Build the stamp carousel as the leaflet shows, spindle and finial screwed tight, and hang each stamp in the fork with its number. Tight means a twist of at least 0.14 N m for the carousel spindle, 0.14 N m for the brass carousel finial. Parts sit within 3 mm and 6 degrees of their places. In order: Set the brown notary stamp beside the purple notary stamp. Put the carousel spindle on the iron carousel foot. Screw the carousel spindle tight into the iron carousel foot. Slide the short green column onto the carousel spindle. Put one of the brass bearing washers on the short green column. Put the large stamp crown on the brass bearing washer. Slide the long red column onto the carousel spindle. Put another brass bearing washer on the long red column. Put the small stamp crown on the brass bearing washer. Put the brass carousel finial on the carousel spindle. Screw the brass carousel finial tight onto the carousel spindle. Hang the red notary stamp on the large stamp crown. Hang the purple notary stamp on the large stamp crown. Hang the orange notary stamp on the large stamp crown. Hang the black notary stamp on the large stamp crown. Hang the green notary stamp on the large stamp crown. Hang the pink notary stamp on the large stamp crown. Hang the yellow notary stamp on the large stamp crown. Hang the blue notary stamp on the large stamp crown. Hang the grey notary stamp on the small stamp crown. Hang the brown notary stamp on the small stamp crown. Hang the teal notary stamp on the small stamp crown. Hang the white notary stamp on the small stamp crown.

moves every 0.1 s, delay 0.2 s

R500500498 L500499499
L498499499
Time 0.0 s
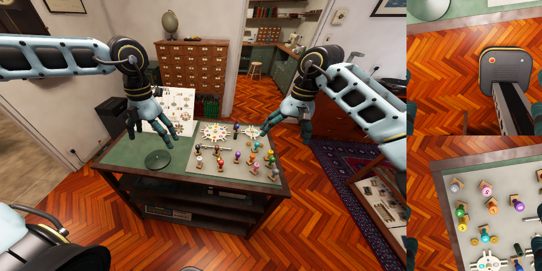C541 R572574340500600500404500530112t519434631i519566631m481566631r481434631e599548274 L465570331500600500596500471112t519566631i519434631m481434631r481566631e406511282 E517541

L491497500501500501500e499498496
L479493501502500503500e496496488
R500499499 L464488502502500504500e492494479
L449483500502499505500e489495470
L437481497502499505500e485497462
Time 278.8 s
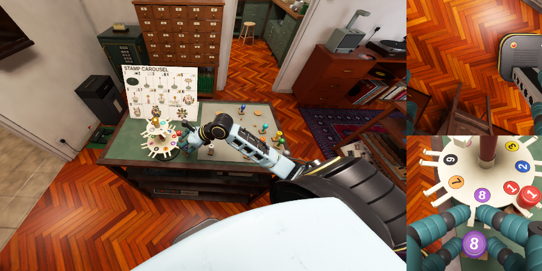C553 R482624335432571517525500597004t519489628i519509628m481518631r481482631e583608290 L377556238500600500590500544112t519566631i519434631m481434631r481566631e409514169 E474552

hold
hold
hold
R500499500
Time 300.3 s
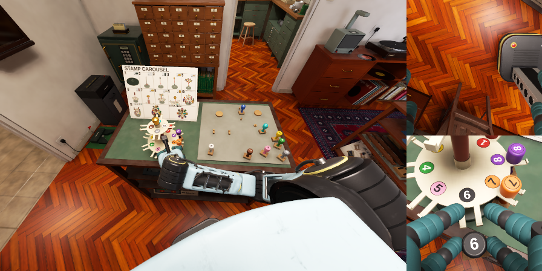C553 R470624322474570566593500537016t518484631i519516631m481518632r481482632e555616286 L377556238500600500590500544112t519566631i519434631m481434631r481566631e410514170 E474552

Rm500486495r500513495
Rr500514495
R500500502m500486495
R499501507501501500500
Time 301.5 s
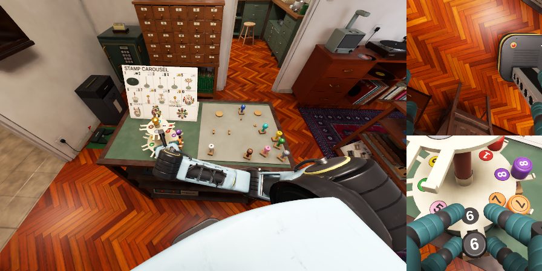C553 R466624329475570566593500536016t518484631i519516631m481518632r481482631e551615288 L377556238500600500590500544112t519566631i519434631m481434631r481566631e409514170 E474552

R501500503500497500500m500482493r500517493
R506501503500491500500r500518493
R510501506500485500500e528497511
R513501508500480500500m500481493e536494514
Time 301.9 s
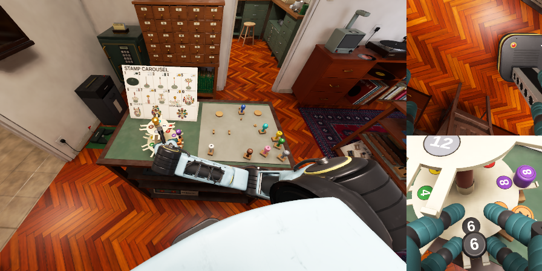C553 R465624332475571566593499536016t518484631i519516631m481518631r481482631e549615289 L377556238500600500590500544112t519566631i519434631m481434631r481566631e409514170 E474552

R513500509500478500500r500519493e539492515
R513500510500477501500e538489515
R512500511500477501500m500481492
R511499512500477500500m500480492r500520492
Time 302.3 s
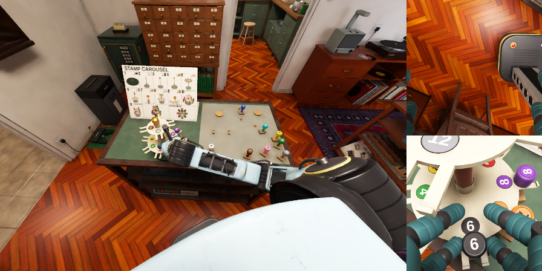C553 R468625334460571558582499557016t518484631i519516631m481518632r481482631e560613292 L377556238500600500590500544112t519566631i519434631m481434631r481566631e409514170 E474552

R510499512500477500500
R509499513500477500500
R509499514500477501500
R508499514500477501500r500521492
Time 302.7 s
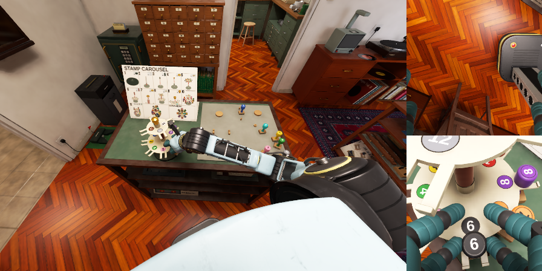C553 R471625338446571545564499577016t518484631i519516631m481518632r481482632e572608298 L377556238500600500590500544112t519566631i519434631m481434631r481566631e409514170 E474552

R507499514500477501500m500479491r500521491
R506499515500477500500
R505499516500477500500r500522491
R503499516500476500500m500478491
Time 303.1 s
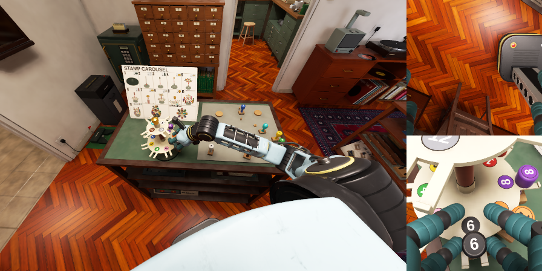C553 R473625342435570529540499592016t518484631i519516631m481518631r481482632e579602303 L377556238500600500590500544112t519566631i519434631m481434631r481566631e409514170 E474552

R502499516500477500500
R501499516500477500500
R500499516500477501500m500478490r500523490
R499499515500477501500
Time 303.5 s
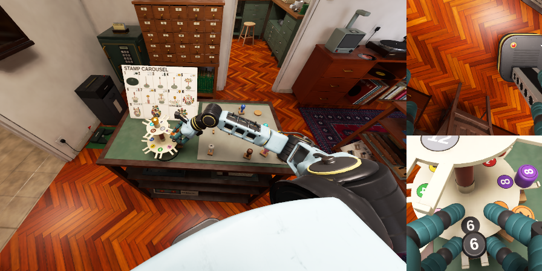C553 R473625347430571510514499599016t518484631i519516631m481518632r481482632e581596308 L377556238500600500590500544112t519566631i519434631m481434631r481566631e409514169 E474552

R498499515500477501500m500477490
R497499514500477500500r500524490
R495499514500477500500
R494499513500477500500r500524489
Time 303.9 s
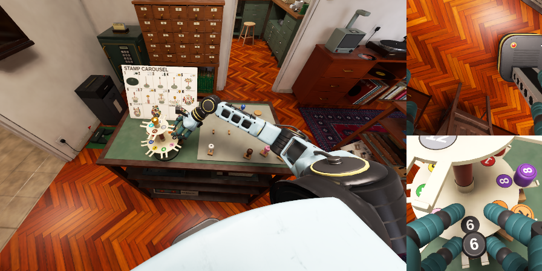C553 R473625352430570491486500599016t518484631i519516631m481517631r481482632e575594313 L377556238500600500590500544112t519566631i519434631m481434631r481566631e409514169 E474552

R494498512500478500500m500476489
R494499510501480500500r500525489
R496500507501485500500
R498503503
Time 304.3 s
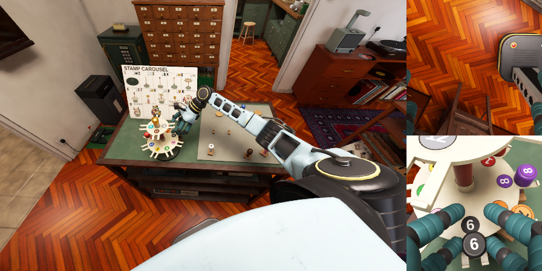C553 R471625356435570471460500592016t518484631i519516631m481517631r481482632e564591318 L377556237500600500590500544112t519566631i519434631m481434631r481566631e409514169 E474552

R501504500501498500500t500488500i500511500m500487492r500514492
Rt500487500i500513500m500491493r500510493
R502501499m500493494r500508493
R501500500500501500500i500506500m500494495r500506495
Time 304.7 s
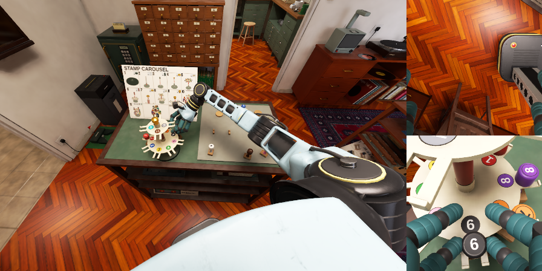C553 R470626358438570466452500587025t518479632i519520631m481518631r481482631e557588321 L377556237500600500590500544112t519566631i519434631m481434631r481566631e410514169 E474552

Rm500496497r500504497
Rm500497498r500502498
Rm500499499r500501499
Rm500501500r500499500
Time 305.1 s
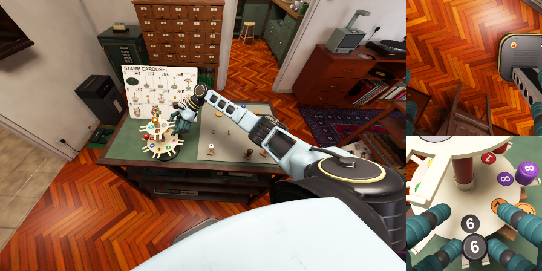C553 R470626358437570466452500588041t518471631i519529631m481519628r481482628e557588320 L377556237500600500590500544112t519566631i519434631m481434631r481566631e409514169 E474552

Rm500503501r500497501
Rm500504502r500496502
Rm500506503r500494503
Rm500507503r500493503
Rr500494502
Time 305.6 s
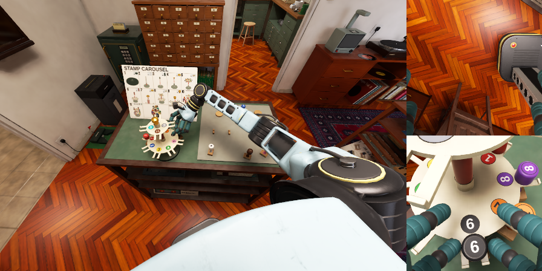C553 R470626358437570466452500588041t518471631i519529631m481522629r481478629e557588320 L377556237500600500590500544112t519566631i519434631m481434631r481566631e409514169 E474552

Rm500504501
hold
R501499499e495505497
Rr500499500e488513491
Re482518487
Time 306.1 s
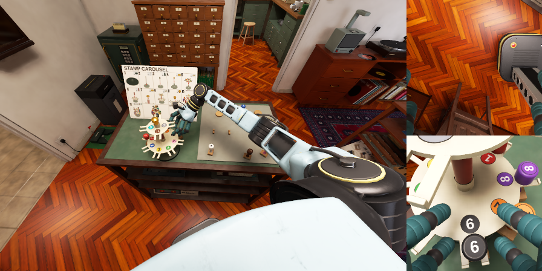C553 R470626358437570466452500588041t518471631i519529631m481528631r481472631e557588320 L377556237500600500590500544112t519566631i519434631m481434631r481566631e409514169 E474552

Re477520484
Re475518483
Re472516483
Re475512486
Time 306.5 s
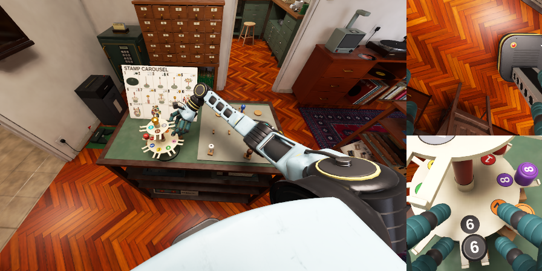C553 R470626358437570466452499588041t518471631i519529631m481529631r481471631e552593317 L377556237500600500590500544112t519566631i519434631m481434631r481566631e409514169 E474552

hold
hold
hold
hold
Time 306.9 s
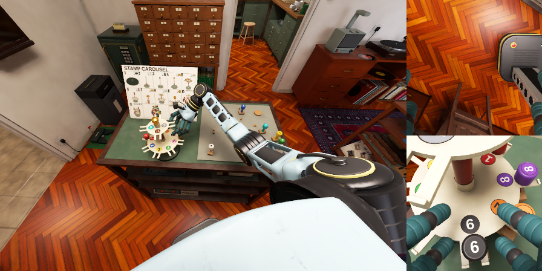C553 R470626358437570466452500588041t518471631i519529631m481529631r481471631e545598312 L377556237500600500590500544112t519566631i519434631m481434631r481566631e409514169 E474552

R508494503
R515488507
R523483510
R530481511500502501500t500501500i500499500m500499500r500501500
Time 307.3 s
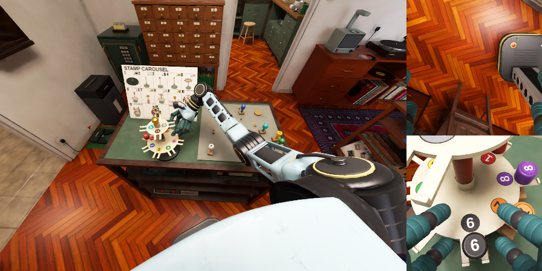C553 R471625358437570466453500588041t518471631i519529631m481529631r481471631e545598312 L377556237500600500590500544112t519566631i519434631m481434631r481566631e409514169 E474552

R545485506499511502500t500505499i500493499m500493499r500507499
R561492500498521503500t500501500i500499500m500499500r500501500
R573498494498528505500t500504499i500494499m500494499r500506499e553535457
R579500492498531506500t500499500i500501500m500501500r500499500e552534447
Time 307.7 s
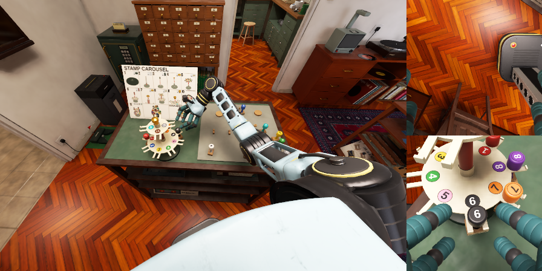C553 R482620361434569471459499591036t518473631i519526631m481526631r481474631e550598312 L377556237500600500590500544112t519566631i519434631m481434631r481566631e410514169 E474552

R580501491499532506500t500500501e547528441
R580502490499533506500t500499500e540523438
R579502490499533506500
R580502490500533506500
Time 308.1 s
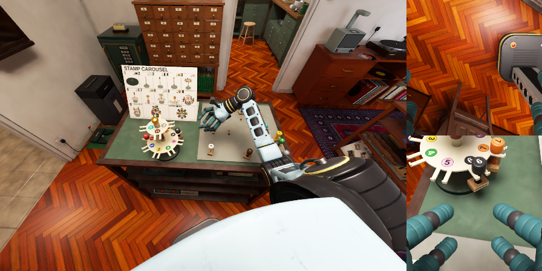C553 R507619360423564497494499600036t518474631i519525631m481525631r481475631e568610296 L377556237500600500590500544112t519566631i519434631m481434631r481566631e409514169 E474552

R580502490501533506500
R580502489502533506500
R579503489502533505500
R579503489502533505500
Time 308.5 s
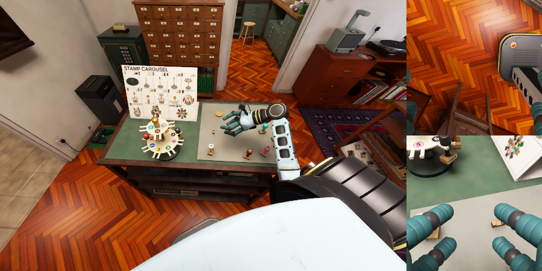C553 R534619358423558527533499594036t519474631i519526631m481526631r481474631e577616274 L377556238500600500590500544112t519566631i519434631m481434631r481566631e409514170 E474552

R579503489503534505500e486502456
R579503489504534504500e482501462
R579503489504534504500e480501468
R578503488505534503500
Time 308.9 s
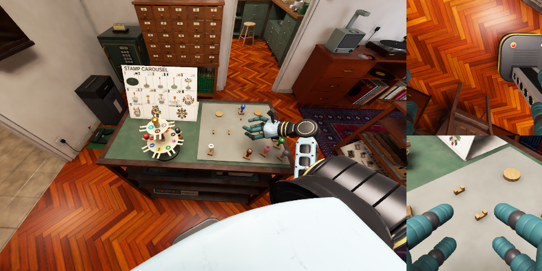C553 R561620355436552557566500575036t518474631i519526631m481526631r481474631e576617257 L377556238500600500590500544112t519566631i519434631m481434631r481566631e409514170 E474552

R577503488505533503500
R573504489505532502500
R560508491504526502500
R543511493503520501500
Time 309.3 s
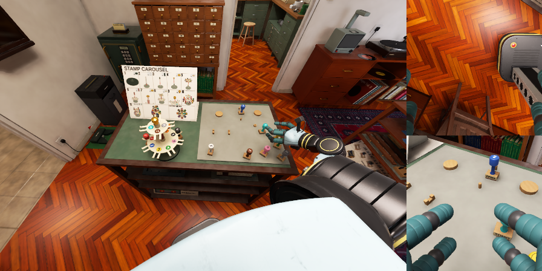C553 R588620352460546580590500545036t518474631i519526631m481526631r481474631e570617248 L377556238500600500590500544112t519566631i519434631m481434631r481566631e409514170 E474552

R525510496
hold
hold
hold
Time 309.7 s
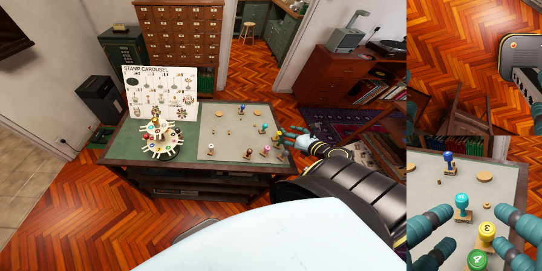C553 R602623350477542588597500525036t518474631i519526631m481526631r481474631e566617246 L377556238500600500590500544112t519566631i519434631m481434631r481566631e409514170 E474552

R500500500500501500500
hold
hold
hold
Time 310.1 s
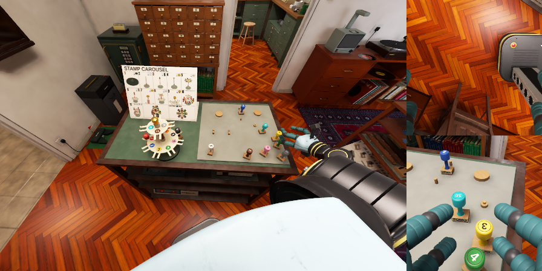C553 R602623350479542588597500524036t518474631i519526631m481526631r481474631e566617245 L377556238500600500590500544112t519566631i519434631m481434631r481566631e409514170 E474552

hold
R501507500500501500500
R501515500501502500500
R501522500
R501524500500502500500
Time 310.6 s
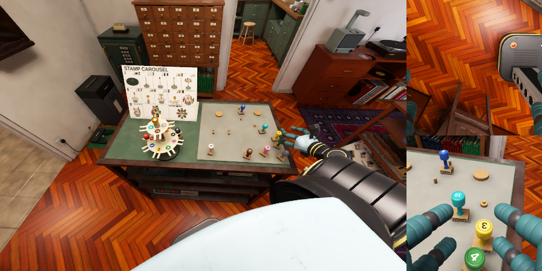C553 R602625350479542588597500523036t519474631i519526631m481526631r481474631e565617245 L377556238500600500590500544112t519566631i519434631m481434631r481566631e409514170 E474552

R501522500
R500518500
R500511500
hold
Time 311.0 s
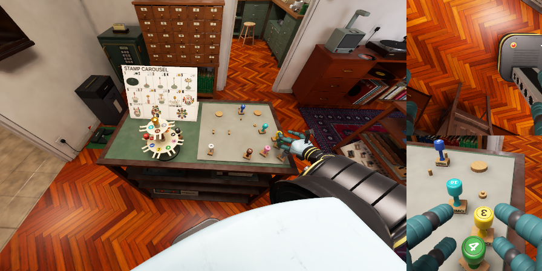C553 R602632351481542589598500521036t518474631i519526631m481526631r481474631e563617245 L377556238500600500590500544112t519566631i519434631m481434631r481566631e409514170 E474552

hold
Rt500505500i500495500m500495500r500505500
Rt500501500i500498500m500498500r500501500
Rt500504500i500493499m500493499r500507499
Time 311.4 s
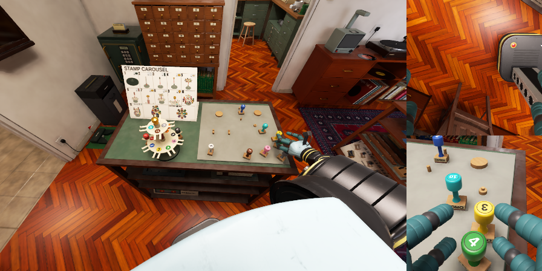C553 R602634351481542589598500521036t519474631i519526631m481526631r481474631e562617245 L377556238500600500590500544112t519566631i519434631m481434631r481566631e409514170 E474552

Rt500504500i500496500m500496500r500504500
Ri500496500m500496500
Rt500504501i500497501m500496501r500503501
Rt500504500i500496500m500496500r500504500
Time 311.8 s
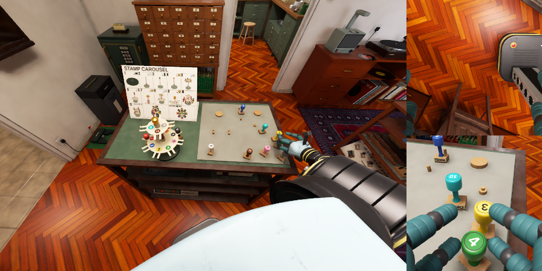C553 R602634351481542589598500521027t518478631i519521630m481521630r481479630e562617245 L377556238500600500590500544112t519566631i519434631m481434631r481566631e409514170 E474552

Rt501500500i500500501m500499500r500501500
Rt500502498i500496498m500495498r500505498
Rt500505498i500492497m500490497r500510497
Ri500490496m500489496r500511496
hold
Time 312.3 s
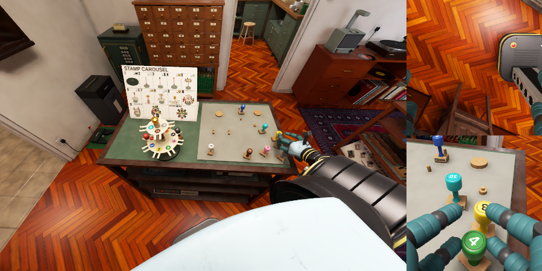C553 R602634351481542589598500521020t519482631i519518631m481519631r481480631e562617245 L377556238500600500590500544112t519566631i519434631m481434631r481566631e409514170 E474552

hold
Ri500499500
hold
hold
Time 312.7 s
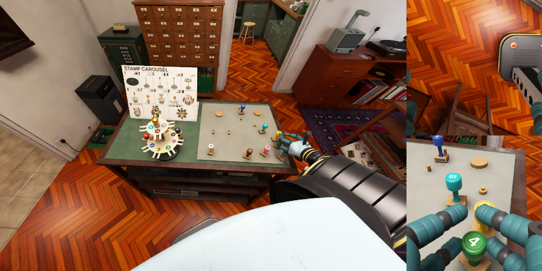C553 R602634351481542589598500521006t519487629i519509627m481518631r481481631e562617245 L377556238500600500590500544112t519566631i519434631m481434631r481566631e409514170 E474552

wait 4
R500501500
hold
hold
R500490499
R497480500500498500500
R481472500500492500500
R461471501500484500500
R442471502500476500500
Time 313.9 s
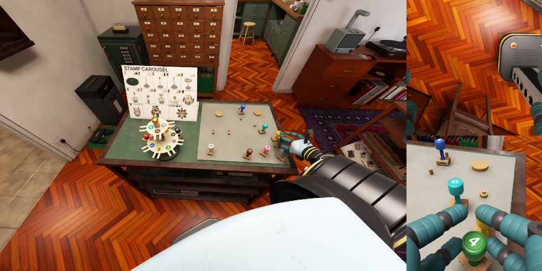C553 R601630350480542588598500522006t519487629i519509628m481518631r481482631e562617245 L377556238500600500590500544112t519566631i519434631m481434631r481566631e409514170 E474552

R431471502500471500500e509500505
R426471501500469501500
R424471499501468501500
R424472495500468501500
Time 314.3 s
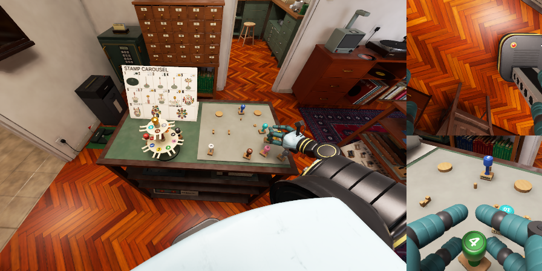C553 R585622351462543582590499543006t519487629i519509628m481518631r481482631e565617244 L377556238500600500590500544112t519566631i519434631m481434631r481566631e409514170 E474552

R424474490500468501500
R424476485500468501500
R424478481500469501500
R424481477500470501500
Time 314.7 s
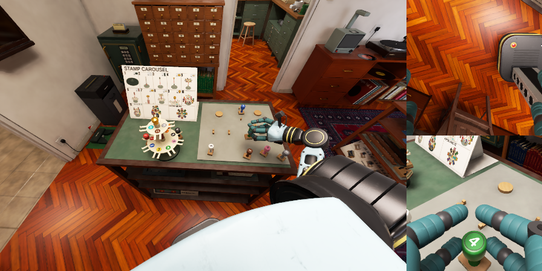C553 R555611349432543560566500575006t519487629i519509628m481518631r481482631e569617249 L377556238500600500590500544112t519566631i519434631m481434631r481566631e409514170 E474552

R424485474500471501500e498503519
R424490471500473501500
R425495469500475501500
R425502467500479500500
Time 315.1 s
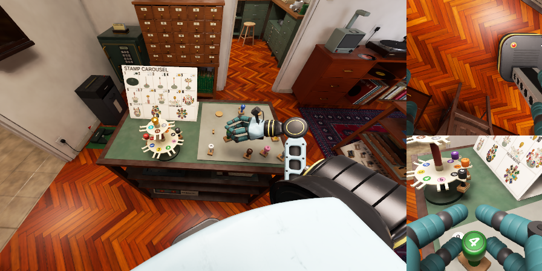C553 R528605341416542534537500593006t519487629i519509628m481518631r481482631e570618254 L377556238500600500590500544112t519566631i519434631m481434631r481566631e409514170 E474552

R426510467500483500500
R428519467500488501500e479502487
R431528469500493501500e476500478
R435537471500499501500
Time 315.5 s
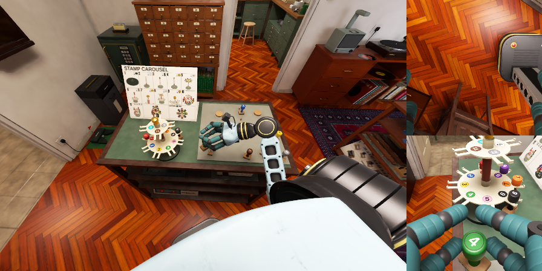C553 R502607330411543514515500599006t519487629i519509628m481518631r481482631e567619256 L377556238500600500590500544112t519566631i519434631m481434631r481566631e409514170 E474552

R440541476500503500500
R451534488500504500500
R463523501
R478512506500502500500
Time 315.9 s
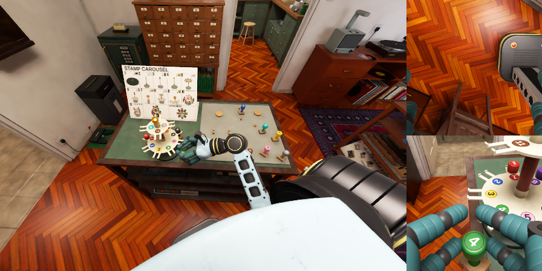C553 R480619321410542512513500599006t519487629i519509628m481518631r481482631e559618248 L377556238500600500590500544112t519566631i519434631m481434631r481566631e409514170 E474552

hold
R498502502
hold
hold
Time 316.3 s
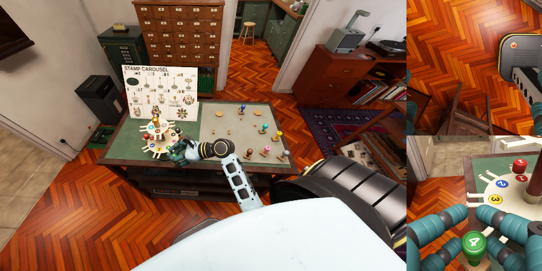C553 R472624322411542514515500599006t519487629i519509628m481518631r481482631e554618247 L377556238500600500590500544112t519566631i519434631m481434631r481566631e409514170 E474552

hold
hold
hold
R502499500
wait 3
R499501506
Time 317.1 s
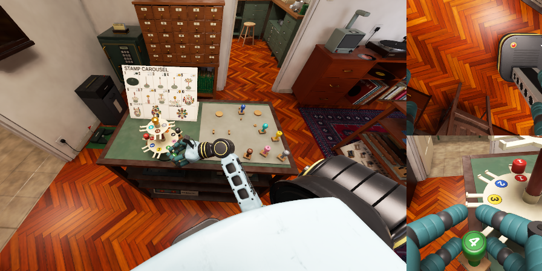C553 R473624322411542514516500599006t519487629i519509628m481518631r481482631e554618248 L377556238500600500590500544112t519566631i519434631m481434631r481566631e409514170 E474552

R496501511501501500500
R492501515
R491501516
R490500516
R491500515
